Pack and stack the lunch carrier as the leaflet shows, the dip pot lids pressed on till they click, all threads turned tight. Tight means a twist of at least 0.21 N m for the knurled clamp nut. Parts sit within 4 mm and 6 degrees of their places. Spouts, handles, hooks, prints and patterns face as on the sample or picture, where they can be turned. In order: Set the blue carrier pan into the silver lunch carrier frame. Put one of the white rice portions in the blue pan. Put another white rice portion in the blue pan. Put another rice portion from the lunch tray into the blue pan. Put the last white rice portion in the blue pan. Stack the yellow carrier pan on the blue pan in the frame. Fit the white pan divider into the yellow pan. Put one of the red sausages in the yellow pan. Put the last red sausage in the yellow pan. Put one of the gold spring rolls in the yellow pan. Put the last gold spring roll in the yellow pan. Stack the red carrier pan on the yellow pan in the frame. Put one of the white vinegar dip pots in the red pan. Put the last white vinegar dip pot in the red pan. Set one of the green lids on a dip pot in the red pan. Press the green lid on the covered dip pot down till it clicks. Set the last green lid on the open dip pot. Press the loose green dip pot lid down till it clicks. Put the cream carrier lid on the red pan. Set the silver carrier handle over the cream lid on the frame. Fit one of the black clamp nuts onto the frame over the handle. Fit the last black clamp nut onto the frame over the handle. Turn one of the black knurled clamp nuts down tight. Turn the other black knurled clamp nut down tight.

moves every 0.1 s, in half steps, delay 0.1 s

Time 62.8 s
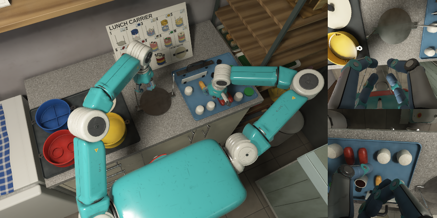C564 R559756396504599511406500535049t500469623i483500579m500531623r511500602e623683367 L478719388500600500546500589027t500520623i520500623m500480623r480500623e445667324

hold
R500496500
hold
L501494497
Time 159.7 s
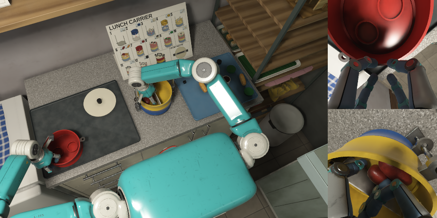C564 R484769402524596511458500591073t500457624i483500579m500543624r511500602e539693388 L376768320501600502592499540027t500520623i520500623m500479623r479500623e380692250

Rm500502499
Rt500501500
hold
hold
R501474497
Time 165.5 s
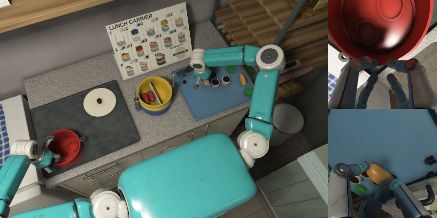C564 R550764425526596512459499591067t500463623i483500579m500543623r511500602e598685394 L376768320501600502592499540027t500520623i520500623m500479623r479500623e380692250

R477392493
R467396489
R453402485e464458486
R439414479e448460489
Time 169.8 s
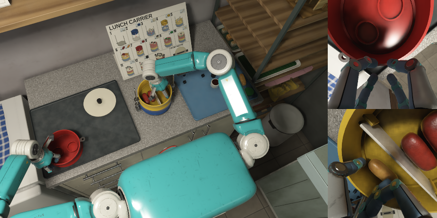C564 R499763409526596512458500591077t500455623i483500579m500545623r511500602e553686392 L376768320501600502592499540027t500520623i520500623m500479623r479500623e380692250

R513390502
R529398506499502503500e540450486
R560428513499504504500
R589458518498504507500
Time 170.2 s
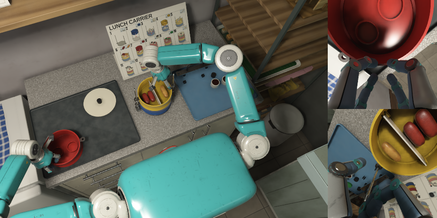C564 R502741410526596512459500591077t500455623i483500579m500545623r511500602e559676389 L376768320501600502592499540027t500520623i520500623m500479623r479500623e380692250

R606482524498506507500
R609494527498506507500e612496503
R608500525497506509500e610500495
R608498523497506509500
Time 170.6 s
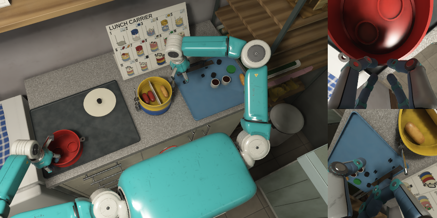C564 R523736415521597510463499593077t500455623i483500579m500545623r511500602e582672390 L376768320501600502592499540027t500520623i520500623m500479623r479500623e380692250

R610498523498506507500
R608498525498506507500
R606498526496506508500
R608500525496506508500e584518468
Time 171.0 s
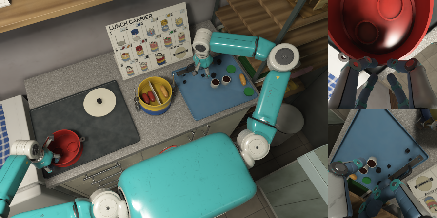C564 R547736421514599507467498594077t500455623i483500579m500545623r511500602e605675387 L376768320501600502592499540027t500520623i520500623m500479623r479500623e380692250

R608504525498508507500e579518463
R606506524498506507500e570522464
R606516524496506508500e565528465
R604524524496506508500e557528468
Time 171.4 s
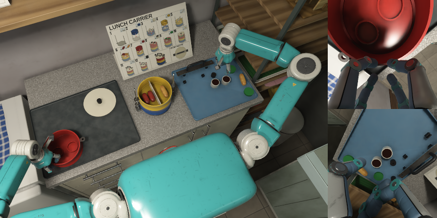C564 R570737426509600504472499596077t500455623i483500579m500545623r511500602e623679379 L376768319501600502592499540027t500520623i520500623m500479623r479500623e380692250

R599536524498506507500
R594548521498506507500
R581564519497504505500
R568578517499504503500
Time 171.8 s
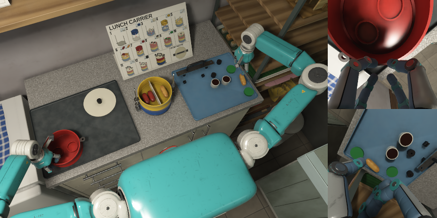C564 R592745432502600501476499597077t500455623i483500579m500545623r511500602e634686372 L376768319501600502592499540027t500520623i520500623m500479623r479500623e380692250

R550590512501504502500
R531594505501502502500
R513576502
R504552499e492508513
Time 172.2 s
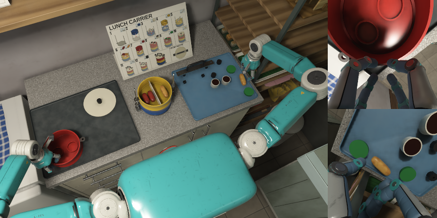C564 R603765435500600500479500598077t500455623i483500579m500545623r511500602e636692373 L376768320501600502592499540027t500520623i520500623m500479623r479500623e380692250

R499528498
R497510499
R499502498
hold
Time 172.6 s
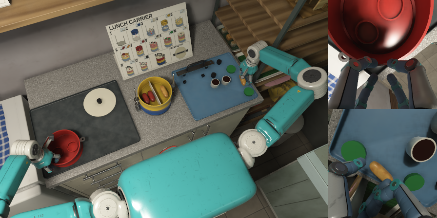C564 R603773435500600500479500598077t500455623i483500579m500545623r511500602e635693374 L376768319501600502592499540027t500520623i520500623m500479623r479500623e380692250

hold
R507506508500504500500
R514518517500508500500
R510530514500508500500
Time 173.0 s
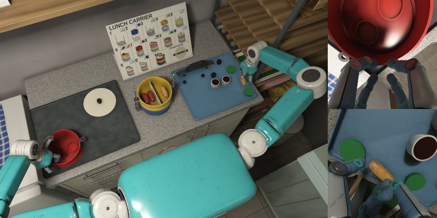C564 R604775436500600500481500598077t500455623i483500579m500545623r511500602e635693375 L376768319501600502592499540027t500520623i520500623m500479623r479500623e380692250

R506534506
R503530501
R502520499
R500508500
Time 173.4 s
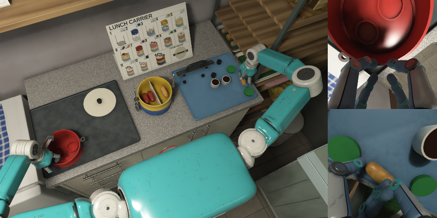C564 R605782438500600500483500599077t500455623i483500579m500545623r511500602e633696378 L376768320501600502592499540027t500520623i520500623m500479623r479500623e380692250

hold
R499498498
R501498497
Rt500505501m500494500
Rt500505500m500495500
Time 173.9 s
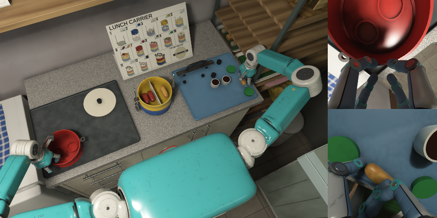C564 R605783438500600500483500599076t500455623i483500579m500545623r511500602e633696378 L376768320501600502592499540027t500520623i520500623m500479623r479500623e380692250

Rm500495500
Rt500503499m500495500
Rt500505499
Rt500507499
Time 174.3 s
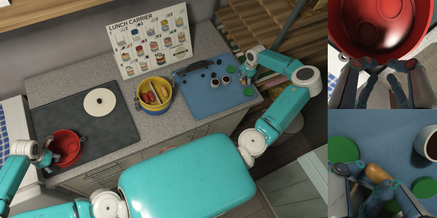C564 R605783438500600500483500599069t500459623i483500579m500541623r511500602e633696378 L376768320501600502592499540027t500520623i520500623m500479623r479500623e380692250

Rt500508499
Rt500509499
hold
hold
hold
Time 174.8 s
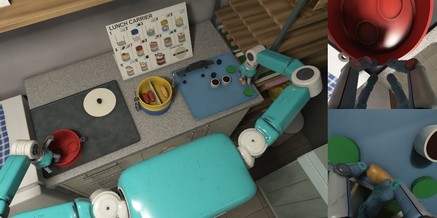C564 R605783438500600500483500599066t500463623i483500579m500543624r511500602e633696378 L376768320501600502592499540027t500520623i520500623m500479623r479500623e380692250

R500474500
R500446500
R495418497
R492400494
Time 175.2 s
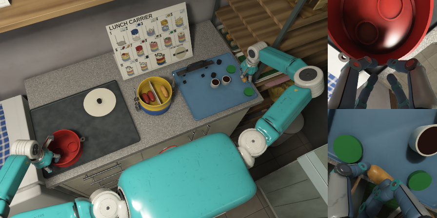C564 R605775438500600500483500599065t500464623i483500579m500543624r511500602e634695377 L376768320501600502592499540027t500520623i520500623m500479623r479500623e380692250

R484392495e503468482
R475394493498498501500
R461400489
R452406486500498500500
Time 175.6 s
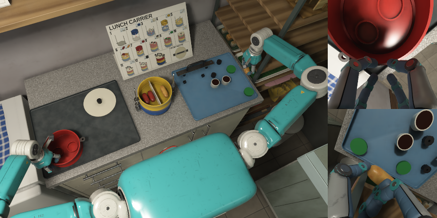C564 R601752436500600500482500598065t500465623i483500578m500543624r511500602e635689373 L376768320500600502592499540027t500520623i520500623m500479623r479500623e380692250

R438414482500494500500
R425426479500494500500
R413440477500494500500
R406452475500494500500e460470521
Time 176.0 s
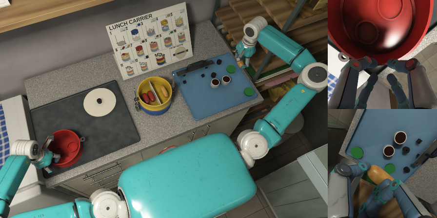C564 R586735432500600500479500598065t500465623i483500578m500543624r511500602e632684374 L376768319500600502592499540027t500520623i520500623m500479623r479500623e380692250

R404464473500494500500e455470522
R399474473498494501500e451474524
R397484471498492501500e446478527
R397490471501492502500e443480526
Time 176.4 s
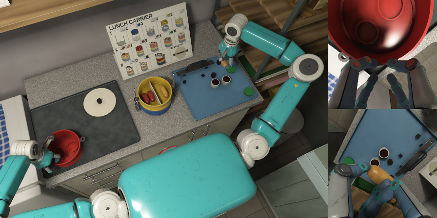C564 R565729426501600500474500597065t500465623i483500578m500543624r511500602e622678379 L376768319500600502592499540027t500520623i520500623m500479623r479500623e380692250

R397494471501494502500e439482525
R397496471500494500500e433484527
R397496471500492500500e428484524
R397498471501492502500e425488521
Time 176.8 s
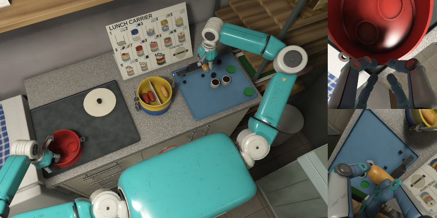C564 R542728420501600500469500595065t500465623i483500578m500543624r511500602e608673385 L376768320500600502592499540027t500520623i520500623m500479623r479500623e380692250

R397498471501494502500e419490517
R397496471501494502500e414490514
R397496471500492500500e413494510
R399498471500492500500e410498507
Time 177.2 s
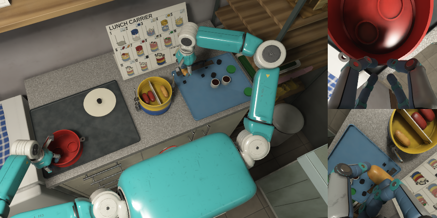C564 R519728414500600500464500593065t500465623i483500578m500543624r511500602e590671389 L376768320500600502592499540027t500520623i520500623m500479623r479500623e380692250

R399502471500492500500e408504501
R403512471501494502500e411508498
R421542476501496502500
R447574485501496502500
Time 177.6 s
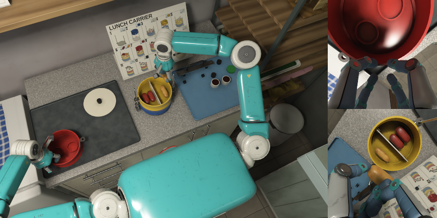C564 R497731407500600500459500591065t500465623i483500578m500543624r511500602e570671389 L376768319501600502592499540027t500520623i520500623m500479623r479500623e380692250

R475594493
R493596498
R502576499e492530513
R501550497
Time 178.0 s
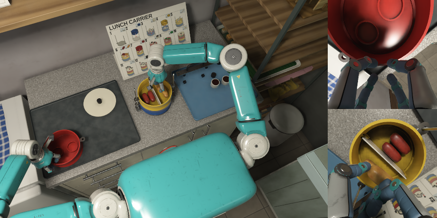C564 R492751406500600499458500591065t500465623i483500578m500543624r511500602e562680393 L376768320501600502592499540027t500520623i520500623m500479623r479500623e380692250

R501524497
R501510497
hold
hold
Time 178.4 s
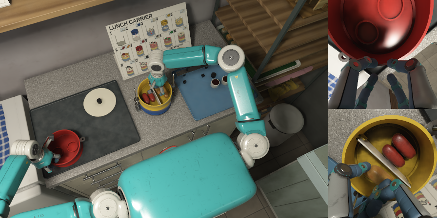C564 R492757406500600500458500591065t500465623i483500578m500543624r511500602e562683394 L376768320501600502592499540027t500520623i520500623m500479623r479500623e380692250

hold
R505516496 L494510502
R506536494 L489522505
R505544496 L491530505
R501540497 L496534501
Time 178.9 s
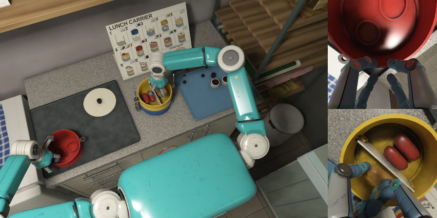C564 R493761406499600500458500591065t500465623i483500578m500543624r511500602e562685395 L375771320501600502592499540027t500520623i520500623m500479623r479500623e379692252

R501532497 L499528498
R501520497 L499518498500498500500
R502510499 L499508498
hold
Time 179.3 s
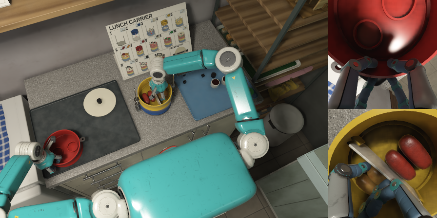C564 R493768405500600500458500591065t500465623i483500578m500543624r511500602e561689396 L374777321501600501591499540027t500520623i520500623m500479623r479500623e378692255

L501498497
hold
R499498498 L502498499
hold
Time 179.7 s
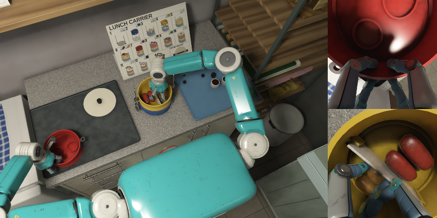C564 R493769405499600500458500591064t500465623i483500578m500543624r511500602e561689396 L374777320501600501591499541027t500520623i520500623m500479623r479500623e378692255

Rt500491501m500506500
Rt500490501
Rt500490501m500506500
Rt500493500m500502500
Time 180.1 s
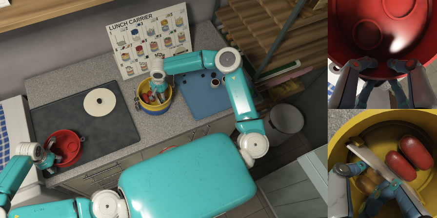C564 R493769405499600500458500591074t500459624i483500578m500546624r511500602e561689396 L374777321501600501591499541027t500520623i520500623m500479623r479500623e378692255

Rt500497499m500499499
Rt500499499
Rt500501500
hold
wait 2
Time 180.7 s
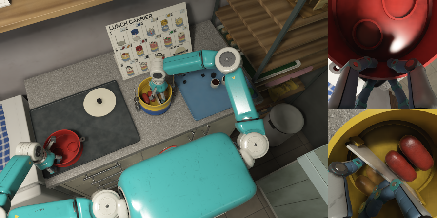C564 R493769405499600500458500591079t500454623i483500578m500546623r511500602e561689396 L374777321501600501591499541027t500520623i520500623m500479623r479500623e378692255

R502472499e500480494 Lt500496500i496500500m500504500r504500500
R502442499
R499416498 Lt500496500i496500500m500504500r504500500
R501400497 Lt500496500i496500500m500504500r505500500
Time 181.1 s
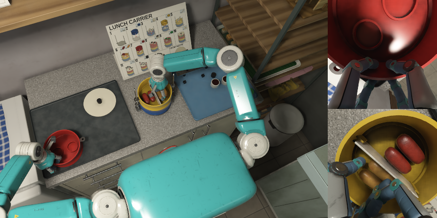C564 R493761405500600500458500591079t500454623i483500578m500546623r511500602e562685395 L374777321501600501591499541021t500517623i517500623m500482623r482500623e378692255

R511392503 Lt500496500i496500500m500504500
R527398506e528454483 Lt500496500i496500500m500504500r505500500
R557424516501500497500 Lt500496500i496500500m500504500r505500500
R584456526 Lt500496500i496500500m500504500r505500500
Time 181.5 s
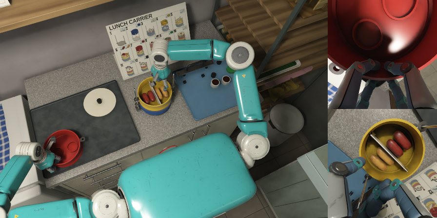C564 R497739407500600500458500591079t500454623i483500578m500546623r511500602e567676391 L374778321501600501591499541012t500513623i513500623m500486623r487500623e378692255

R600482532 Lt500496500i495500500m500505500r505500500
R604494533e589498497 Lt500501500i495500500m500505500r501500500
R604498531499500498500e586500492 Lt500499500i499500500m500501500r502500499
R603498529e582504489 L499494498t500486491i480500487m500520487r522500486
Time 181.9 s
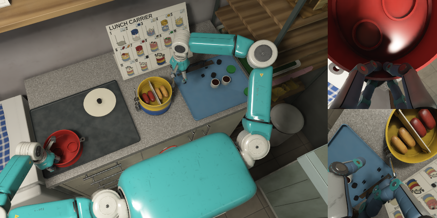C564 R518736414500600500458500591079t500454623i483500578m500546623r511500602e585673391 L375777321501600501591499541008t500511623i510500624m500489624r489500624e378692255

R604500531 L499474498t500473479i465500468m500535468r537500467
R604500533501500497500 L502448499t500471476i462500461m500538462r539500461
R604502533 L503420501m500537462r538500461
R604504531 L503398501t500473477i463500461m500537460r538500459
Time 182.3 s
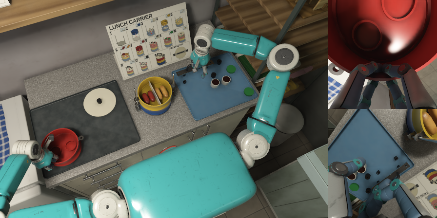C564 R541736422501600501458500591079t500454623i483500578m500546623r511500602e603676388 L374770321501600501591499541002t500507621i507500622m500492622r492500623e379692253

R602512531499500498500e562516477 L508390504502502499500t500471473i461500455m500539454r540500453
R600522532e556516476 L514390506m500540454
R596532531501500497500 L523394512
R592546528 L531398518r541500453
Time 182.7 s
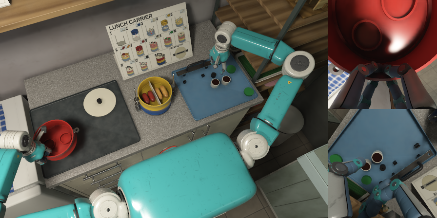C564 R563740429502600501458500591079t500454623i483500578m500546623r511500602e617680383 L376747322501600502591499541001t500507621i507500622m500491622r492500622e381691249

R580562523 L541404525500500500500
R567576521 L552410532
R547588515 L564424537
R530592508501500497500e503526510 L572436543
